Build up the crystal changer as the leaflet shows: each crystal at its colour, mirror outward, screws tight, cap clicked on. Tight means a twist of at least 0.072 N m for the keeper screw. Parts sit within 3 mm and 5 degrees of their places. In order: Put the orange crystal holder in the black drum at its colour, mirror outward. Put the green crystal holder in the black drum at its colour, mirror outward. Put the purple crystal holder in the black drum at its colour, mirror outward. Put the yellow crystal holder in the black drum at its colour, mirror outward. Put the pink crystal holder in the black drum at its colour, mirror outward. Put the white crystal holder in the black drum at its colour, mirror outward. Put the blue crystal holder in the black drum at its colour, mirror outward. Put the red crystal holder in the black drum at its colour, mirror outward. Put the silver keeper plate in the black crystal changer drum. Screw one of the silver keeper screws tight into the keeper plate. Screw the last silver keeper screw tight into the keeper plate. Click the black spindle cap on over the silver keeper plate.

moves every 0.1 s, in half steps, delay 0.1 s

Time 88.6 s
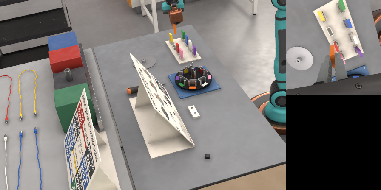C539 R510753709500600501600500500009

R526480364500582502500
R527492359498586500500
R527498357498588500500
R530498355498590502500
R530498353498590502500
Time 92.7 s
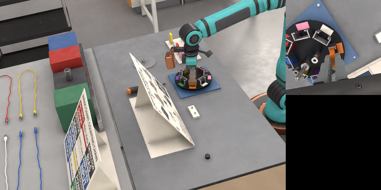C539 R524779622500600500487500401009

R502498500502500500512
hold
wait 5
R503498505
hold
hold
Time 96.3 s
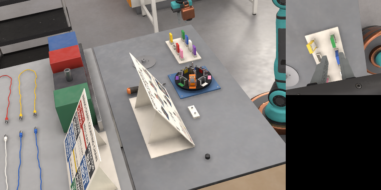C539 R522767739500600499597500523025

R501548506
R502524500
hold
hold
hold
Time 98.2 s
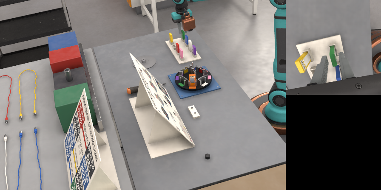C539 R522784741500600500597500525025

hold
R500498498
R500498498
hold
hold
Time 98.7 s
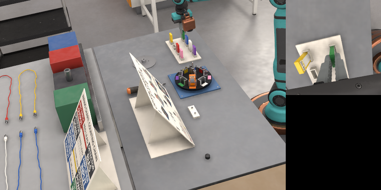C539 R522784741500600500597500525009

R502480498
R503458496
R502426490500504500500
R500406480500510500500
R498400459500522500500
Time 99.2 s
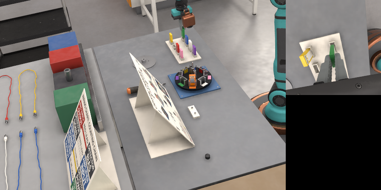C539 R522776740500600500597500524009

R497408434500536500500
R497430405500558500500
R495452387500576500500
R494474380500588502500
R493488382500592502500
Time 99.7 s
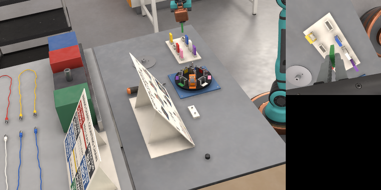C539 R520759722501600501599500483009

R497494385500594502500
R497498387498596502500
R497498387498596502500
R495498387498594502500
R495500387500594500500
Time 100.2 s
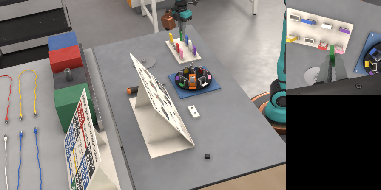C539 R519758696500600500560500420009

R495500387500594500500
R494500389500596502500
R494498389498596502500
R494498389498594502500
R495498387498594500500
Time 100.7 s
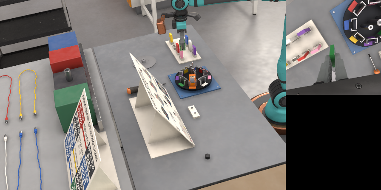C539 R517758671500600500489500401009

R494498380500594500500
R495500373500590500500
R495506364500576502500
R495514366498560502500
R494530389498538500500
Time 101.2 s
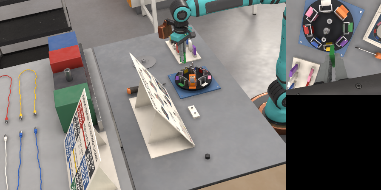C539 R515759642500600501429501430009

R496546420498520500500
R499548457
R499540484
R502522498
R502508502
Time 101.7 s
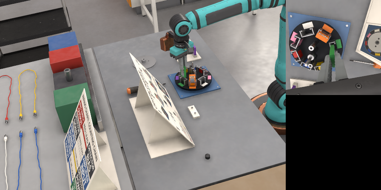C539 R514769628500600500420500440009

hold
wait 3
R503498505
hold
hold
hold
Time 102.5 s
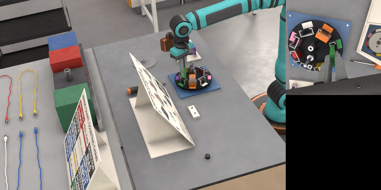C539 R514769629500600500420500440009

hold
R502500500
R500504500
R500508500
R502510500
R504510501
R502508500
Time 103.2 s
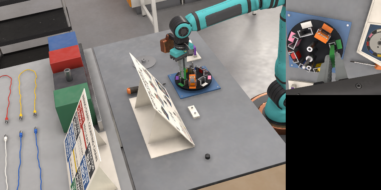C539 R514771628500600500420500440009

R502510500
R502512502
R502512502
R502510502
R502510502
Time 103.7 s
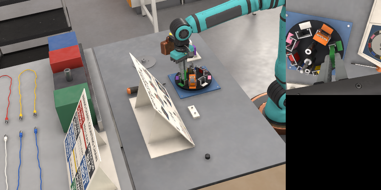C539 R514774628500600500420500440009

R502512502
R502512502
R502510502
R502508502
R502506502
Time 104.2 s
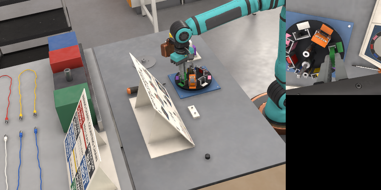C539 R514777628500600500420500440009

R502504502
R502502502500500500515
R502500502500500500512
hold
R502498500
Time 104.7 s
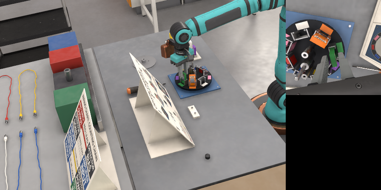C539 R514779629500600500420500440021

hold
hold
R502482500
R504464503
R505446507
R505438515502500502500
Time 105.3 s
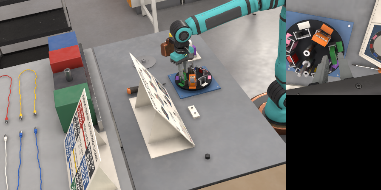C539 R514775629500600500420500440021

R511442537504502503500
R518450563507506506504
R527464595516512509500
R534474621523520515500
R537484636531524519500
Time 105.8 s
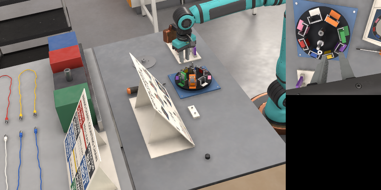C539 R517764641496600506417500444025

R538490643534526521500
R538494644539528520500
R538496643539528518500
R539498639540528516500
R539502630538524514500
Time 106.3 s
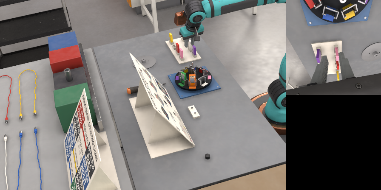C539 R526763673486593534407500462025

R534516613531520510500
R529532596523514507500
R521550568514508503500
R516560544508504502500
R508554520
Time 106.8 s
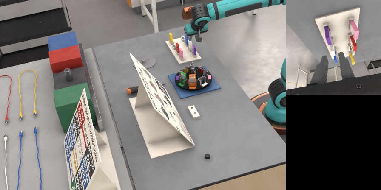C539 R532769696486584552403500474025

R504540509
R504520501502500500500
hold
R502500498
hold
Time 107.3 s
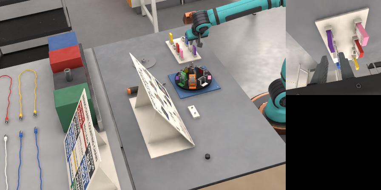C539 R533776697486583554403500475025

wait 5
R502508498
R502520498
R502528498
R502526498
R502520500
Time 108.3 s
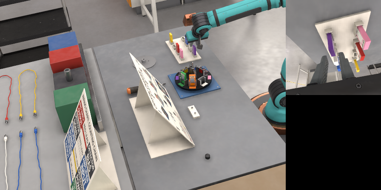C539 R533779697486583554403500474025

R502514500
hold
R502500498500500500475
hold
R500498500
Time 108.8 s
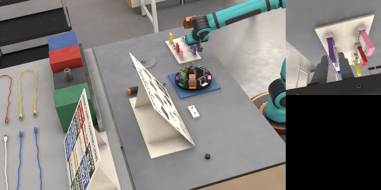C539 R533783697486583554403500475014

hold
hold
hold
R502480500
R500460498500498502500
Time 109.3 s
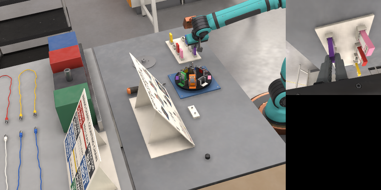C539 R533783697486583554403501475009

R497436493500490502500
R493424484500476502500
R486424471500454500500
R478436459500434500500
R472452449500416500500
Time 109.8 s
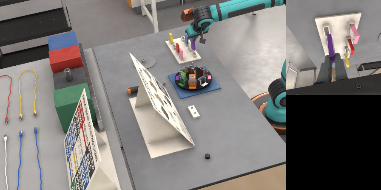C539 R531768694476583550410500457009

R470466445500408502500
R473476443500404502500
R473482441498406502500
R474486439498406502500
R476490438498408502500
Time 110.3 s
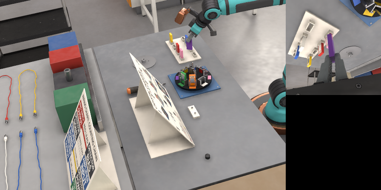C539 R524762681450584522461501408009

R478494438498408502500
R482496439498408502500
R482496439498408502500
R482498437498406502500
R484498438498404500500
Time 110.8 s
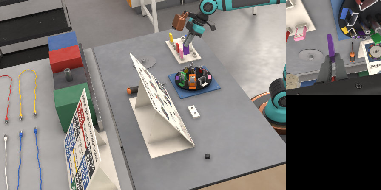C539 R519761667448584483532501405009

R486500438498404500500
R486498438498404500500
R488500436498404500500
R487502434498410498500
R483504431498420498500
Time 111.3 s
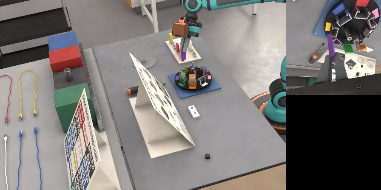C539 R516761653473584453588502453009

R479512430496442497500
R477524432498464498500
R484532450498482498500
R491532472
R499522494
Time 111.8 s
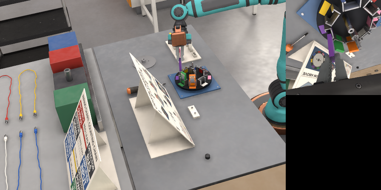C539 R511766639493584446599500486009

hold
hold
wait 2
R500500500
R500502498
R500506498
